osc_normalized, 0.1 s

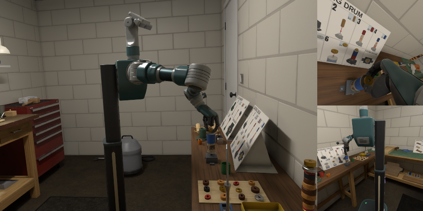R 420 -211 179, 0 1 -100, 62 -78 -1, 22, tips 16 28 124, 24 65 125, 6 65 125, -10 40 63, -21 39 57. Base. Camera -111 -1448 515, 20 97 -14, 98 -21 -5

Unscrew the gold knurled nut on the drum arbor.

[-0.005, 0.000, 0.000, 0.006, -0.001, 0.351, 0.85, 0.000, 0.011, -0.004, 0.000, -0.011, -0.003, -0.002, -0.006, -0.005, 0.000, 0.000, 0.000, 0.000, 0.000, 0.000, 0.000, 0.000, 0.000]
